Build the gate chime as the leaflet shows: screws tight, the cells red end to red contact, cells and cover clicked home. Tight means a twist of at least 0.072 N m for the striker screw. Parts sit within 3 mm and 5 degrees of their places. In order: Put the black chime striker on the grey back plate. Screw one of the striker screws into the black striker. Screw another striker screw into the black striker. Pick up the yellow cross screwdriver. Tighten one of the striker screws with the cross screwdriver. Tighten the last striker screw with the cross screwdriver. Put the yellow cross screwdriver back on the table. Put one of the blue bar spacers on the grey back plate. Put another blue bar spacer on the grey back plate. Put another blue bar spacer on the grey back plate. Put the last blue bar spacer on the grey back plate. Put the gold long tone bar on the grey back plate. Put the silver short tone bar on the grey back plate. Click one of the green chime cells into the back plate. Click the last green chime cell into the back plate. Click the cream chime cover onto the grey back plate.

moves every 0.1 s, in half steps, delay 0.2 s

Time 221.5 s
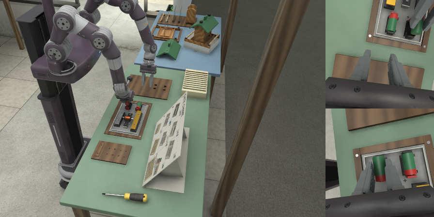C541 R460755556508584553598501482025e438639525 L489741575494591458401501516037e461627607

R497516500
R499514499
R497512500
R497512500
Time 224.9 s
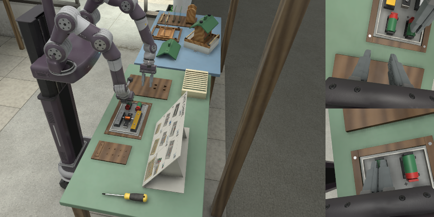C541 R461757557510584553598501482005e438641526 L489741575494591458401501516037e461627607

R497526506
hold
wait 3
R499518504
R497512503
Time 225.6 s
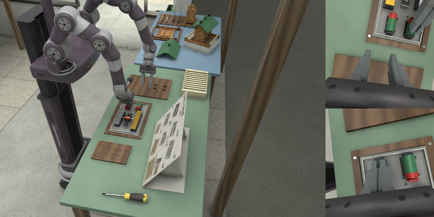C541 R461757557510584554598500482005e438642526 L488741575494591458401501516037e461628607

R497502500
R497496500
R497494500
hold
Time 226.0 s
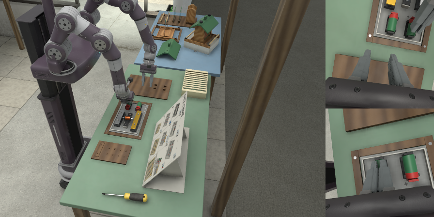C541 R461757557509584553598501482006e438641526 L489741576494591458401501516037e461628607

hold
hold
R499498499500500500524
hold
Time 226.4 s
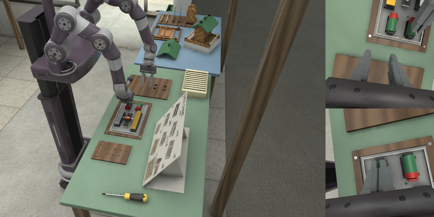C541 R460756557509584553598501482006e438640527 L489741575494591458401501516037e461627607

hold
hold
R497500500
R497504497
R497508492
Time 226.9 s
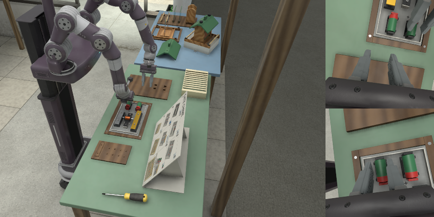C541 R460756557509584553598501482030e438640526 L489741575494591458401501516037e461627607

R498512493
R497514497
R497516500
R500512500
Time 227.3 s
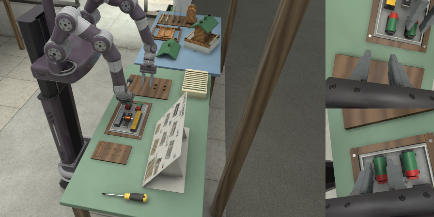C541 R460758556509584553598501482030e438642525 L489741575494591458401501516037e461627607

R497508500
R499504499
hold
hold
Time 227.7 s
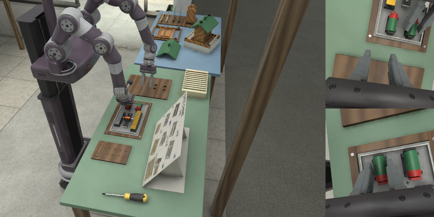C541 R460761556509584553598501482030e439645525 L489741575494591458401501516037e461627607

R499500501
hold
R497500500500500500497
R497498500500500500496
R497498500
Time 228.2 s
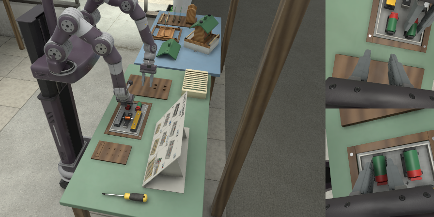C541 R460761556509584553598501482027e439645525 L489741575494591458401501516037e461627607

R497498500500500500497
hold
R497498500500500500496
R497498500501500499509
hold
R497498500500500500500
hold
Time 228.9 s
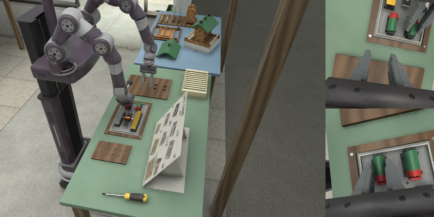C541 R460761556510584554598501482025e439645525 L489741575494591458401501516037e461627607

R497498500500500500509
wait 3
R497496500
R497494500
R499492501500500500509
R500492500499500499509
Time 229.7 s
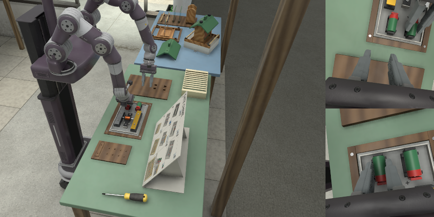C541 R460761556509584553598501482026e439645525 L489741575494591458401501516037e461627607

hold
hold
hold
hold
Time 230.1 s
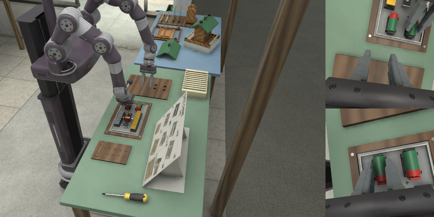C541 R460760556510584553598500482026e439644526 L489741575494591458401501516037e461627607

hold
R497494500500500500512 L500496500500500500497
R497488500 L504492498500498500496
R497474500 L517486494500492500500
R496460499 L533478490499484501497
R497440494 L557472487497458506500
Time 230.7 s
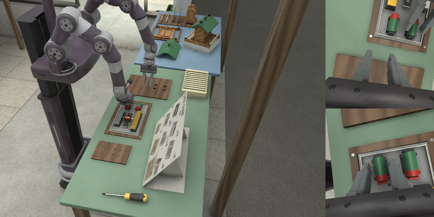C541 R460759556509584553598500482038e438643526 L490740575494591458401501515033e461627607

R497422489 L574470486496432510497
R493408472499504501500 L575472489492412515500
R488404454499508501500 L569474495487402518497
R482416430499514501500 L561478501483398519500
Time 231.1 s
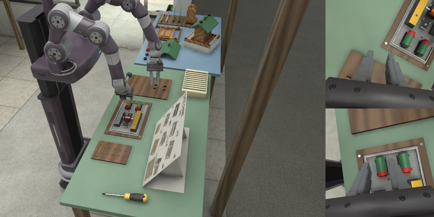C541 R460745554510585552598500481038e435632525 L503735572505589456402495479027e463625607

R479432410497520503500 L555480504480398519500
R477448398496526504500 L554482506477398520500
R478462391496530504500 L551484509473398521500
R476472386493534505500 L550484513469400523500
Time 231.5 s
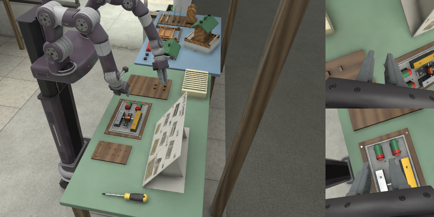C541 R457728538516585550595500469038e427615517 L516730573525585455444475421024e464624607

R476478384493538505500 L550486516467400524500
R474482382492540506500 L549486520466400523500
R474486382492538506500 L548486522461400522500
R475488391492536506500 L546486523459402522500
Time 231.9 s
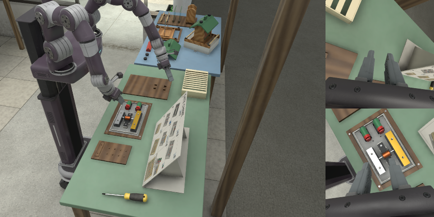C541 R452722514526587541584501445038e418607506 L527728575542582460515451414024e464623607

R477490401495534506500 L545486525456402522500
R482492413496530504500 L544488529454404521500
R484494429496524504500 L543488530451404521500
R486496447496518502500 L540490533450404519500
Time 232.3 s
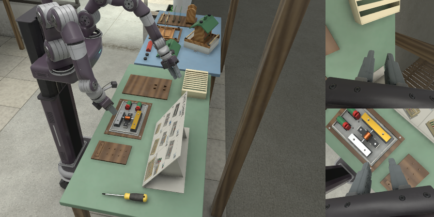C541 R447720492532590531567501426038e412604497 L538725580554579470571438466024e465624607

R490498464497512500500 L537490536449406518500
R495498479499508501500 L534492537446406518500
R497498489 L533492538446406518500
L532492540444408517500
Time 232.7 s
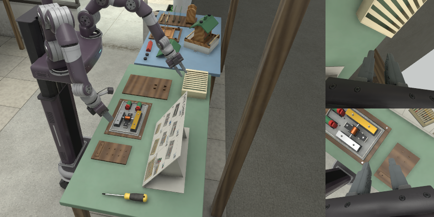C541 R445719481535590525558501418038e409604492 L546723587560578480577452543024e468625607

L530492541443408516500
L529494542443408516500
L526496543441408514500
L526496543441408511500
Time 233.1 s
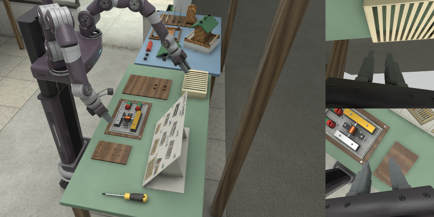C541 R445719480534591525557501418038e409604491 L553722595560579489530491595024e472625609

L523496543441408511500
L521496543438408512500
L519498544438408512500
L519498544440408510500
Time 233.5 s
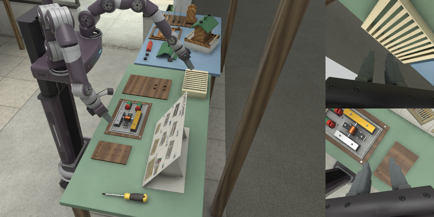C541 R445719480534591525557501418038e409604491 L559722603558581493463533587024e475627612

L516500545438410509500
L514500545437410507500
L512500543435410509500
L514500545435410509500
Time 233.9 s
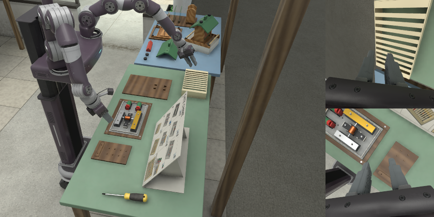C541 R445719480534591525557501418038e409604491 L563722612555583493420555523024e477630617

L514502545434412508500
L512502549432412506500
L513504557434414505500
L513506572437418505500
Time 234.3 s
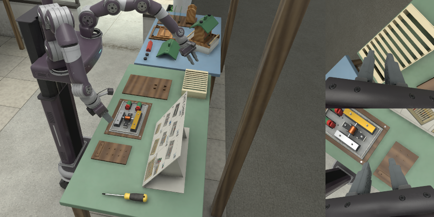C541 R445719481534591525557501418038e409604491 L566723622556582489428541444024e479633624

L513514582445426504500
L510520582463446502500
L503526571484470499500
L499530545496486499500
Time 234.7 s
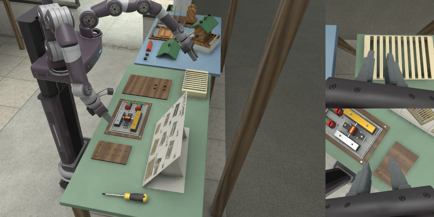C541 R445719481534591525557501418038e409604491 L569725637560579486473504404024e479638634

L498528520
L497518506
L497508500
L497502497
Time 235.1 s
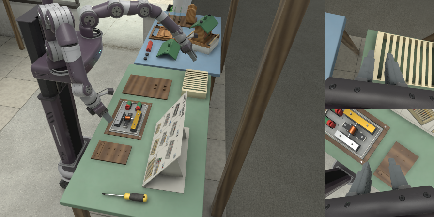C541 R445719481534591525557501418038e409604491 L570732645561578488482499402024e479645639

L497500497
hold
hold
hold
hold
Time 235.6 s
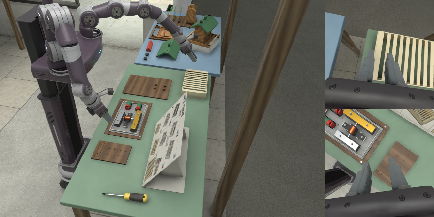C541 R445719481534591525557501418038e409604491 L570732645561578489482500402024e479647639

hold
L496498499
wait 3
R497502500 L497502500
R497516500e500518500 L497514500e500518500
R497534500e500536500 L497532500e500536500
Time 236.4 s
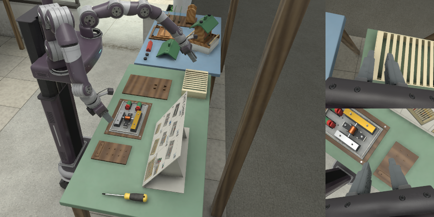C541 R445719481534591525557501418038e409604491 L570733645561578489482500402024e479647639

R499546501e500546500 L497546500e500548500
R499548501e501550499 L497548500e500550500
R497548500e501548499 L497548500e500550500
R497538500e499542501 L497536500e500540500
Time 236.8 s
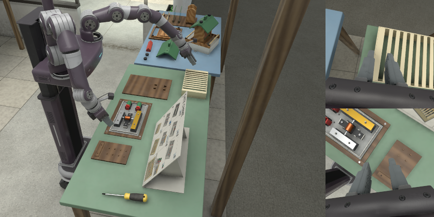C541 R445727481534591525557501418038e409611491 L570740645561578489482500402024e479653639

R497522500e499526504 L497520500e500524500
L497504500
hold
hold
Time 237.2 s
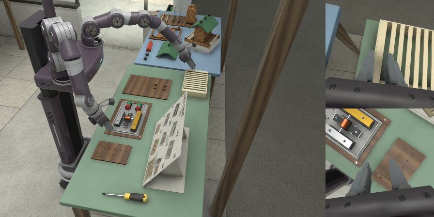C541 R445734481534591525557501418038e409619492 L570747645561578489482500402024e479661639

hold
hold
L501502499
L506508500
L511514499
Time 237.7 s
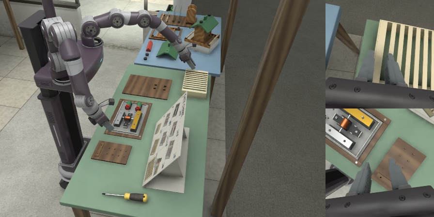C541 R445734481534591525557501418038e409619491 L570747645561578489482500402024e479661639

L515520498
L520524496
L520524496
L515520498
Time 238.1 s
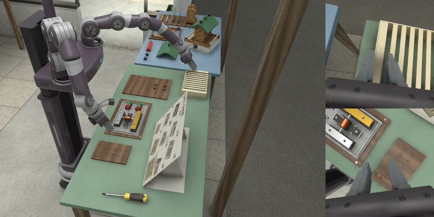C541 R445734481534591525557501418038e409619492 L572750645561578489482500402024e480667639

L511514499
L506508500
L501504499
hold
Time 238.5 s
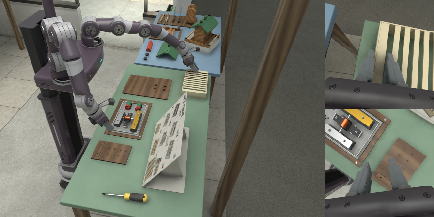C541 R445734481534591525557501418038e409619492 L576755644561578489482500402024e481678638

hold
hold
L497498500500500500488
hold
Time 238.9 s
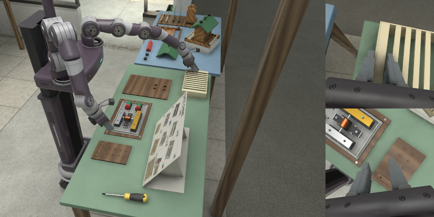C541 R445734481534591525557501418038e409619492 L577756644561578489482500402024e480680638

hold
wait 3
L497494500
L497488500
L497472500
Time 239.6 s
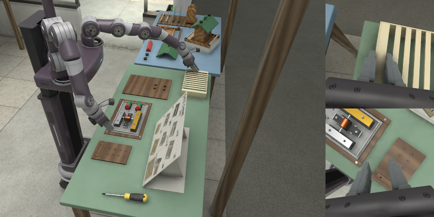C541 R445734481534591525557501418038e409619491 L577756644561578489482500402020e480680638

L496456499
R497498500 L490432493
L481416485497498500500
L466416475494496500500
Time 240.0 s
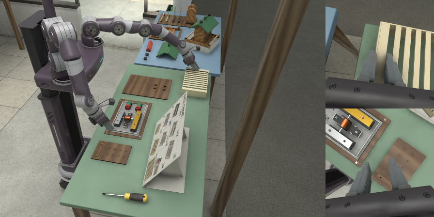C541 R445734481534591525557501418038e409619492 L577752644561578489482501402020e481674637

L450426463493494502500
L438440452493492502500
L432452447492490503500
L426466444492490503500
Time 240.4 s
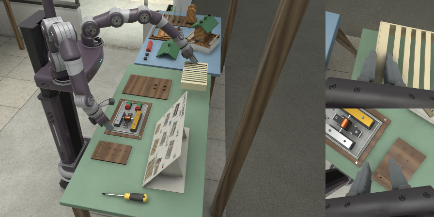C541 R445734481534591525557501418038e409619492 L571736639562578489485498401020e479651635

L425474446493488505500
L424480444493488505500
L425482443492488503500
L423486441492490503500
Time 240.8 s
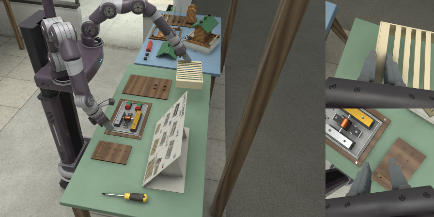C541 R445734481534591525557501418038e409619492 L557728628562578492494494400020e471635628

L422488440493490505500
L419490437496490504500
L416490435496490504500
L409492431496492504500
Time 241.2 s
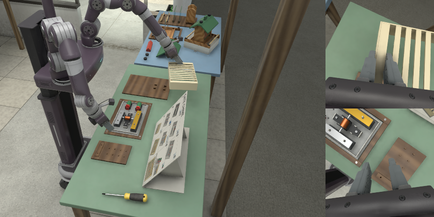C541 R445734481534591525557501418038e409619491 L541724616561579494502490401020e457630620

L406494428497494503500
L403496425500496503500
L403498425
Re499500501 L407500427500502503500e446486476
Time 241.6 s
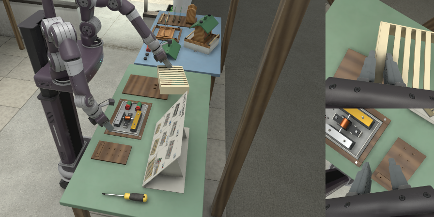C541 R445734481534591525557501418038e409619491 L523723601559580497509490401020e441627613

L410502429501506501500
L411506428503510500500
L409508425504514498500
L406512423506518497500
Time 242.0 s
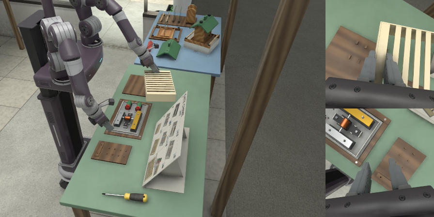C541 R445734481534591525557501418038e409619492 L503723586559581499509492401020e428625608

L408520422506524497500
L417532430504526496500
L428542440501526496500
L447552457499520499500
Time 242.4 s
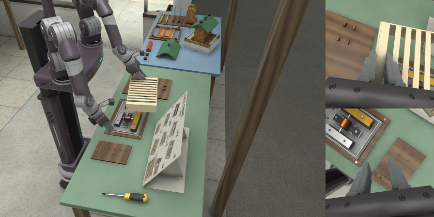C541 R445734480534591525557501418038e409619492 L484726570560580496497498400020e422623601

L469556475497514500500
L485548487
L494534495
L496520499
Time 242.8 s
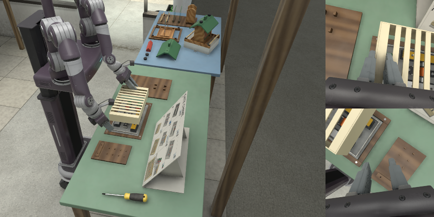C541 R445734480534591525557501418038e409619492 L472737560561578489483500401020e419631595

L497510500
L499502501
hold
hold
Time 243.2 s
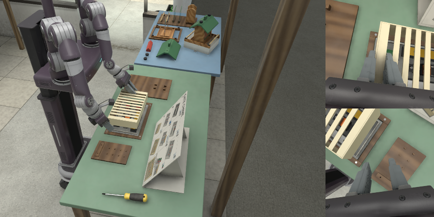C541 R445734480534591525557501418038e409619492 L472742559561578488482499402020e420635592

hold
hold
hold
L500498503
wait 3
L499510501497500500500
L499522501
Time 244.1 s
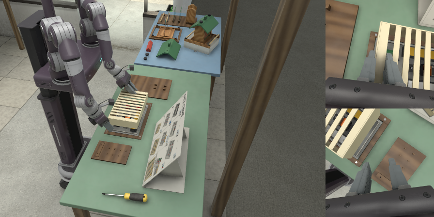C541 R445734480534591525557501418038e409619492 L472743560561578488482499402020e421635592

L499530501
L499530501
L499528501e512520481
L497522503e512516484
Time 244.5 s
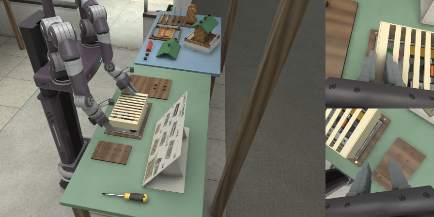C541 R445734480534591525557501418038e409619492 L472747560561578488482499402020e422638590

L497516503
L499510501
L499506501e504508493
L499506501e507506490
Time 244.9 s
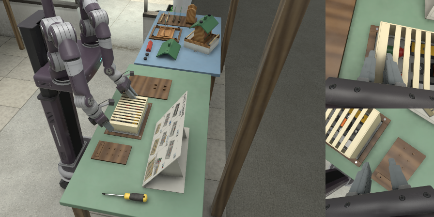C541 R445734480534591525557501418038e409619492 L472753560561578488482499402020e424642586

L499506501e505506491
L499504501e504504493
hold
hold
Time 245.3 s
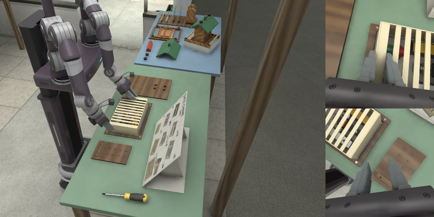C541 R445734480534591525557501418038e409619491 L472755560561578488482499402020e426643584

hold
L499498501500500500510
L499498501500500500503
Re499500501 Le504498496
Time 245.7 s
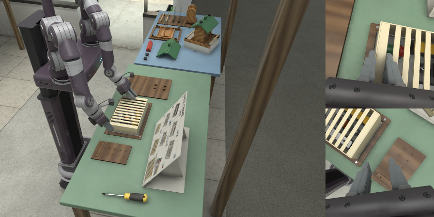C541 R445734481534591525557501418038e409619491 L472755560561578488482499402020e426644584

L499500501
hold
hold
hold
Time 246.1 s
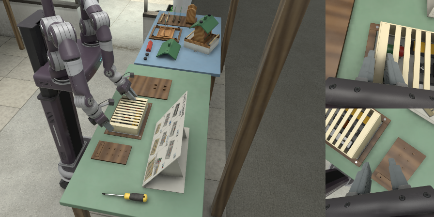C541 R445734480534591525557501418038e409619492 L472755560561578488482499402023e426643583

hold
L499496501
L499490501
L500472503
L500454500
L497448489
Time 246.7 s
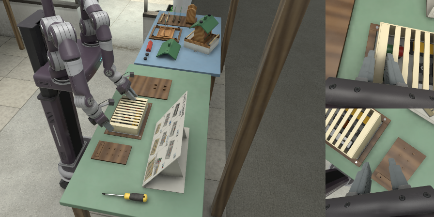C541 R445734480534591525557501418038e409619491 L472754560561578488482499402023e426643583

L494452468
L491476435
L487500407
L485516403
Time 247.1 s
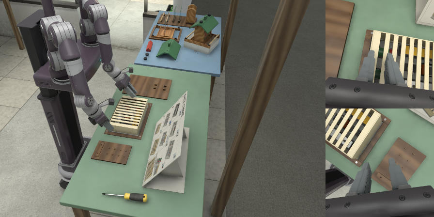C541 R445734481534591525557501418038e409619491 L471744555561578488482499402023e424634584

L487518416
L490516437
L492512458
L495506476
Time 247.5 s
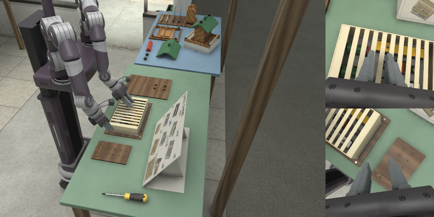C541 R445734480534591525557501418038e409619492 L468747535561578489482500402023e423638571

L498502487
hold
hold
hold
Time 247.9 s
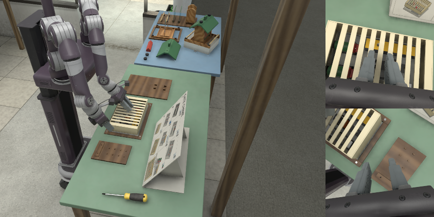C541 R445734481534591525557501418038e409619492 L468748530561579488482499402023e422641566

L496506502500500500511
L496514502
L500516500
L501516501
L501516501
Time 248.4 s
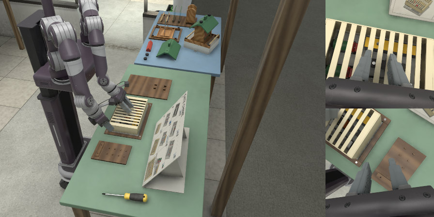C541 R445734481534591525557501418038e409619492 L467750530561579488482499402034e422643566

L504520501
L504522501
L506522500
L506524500
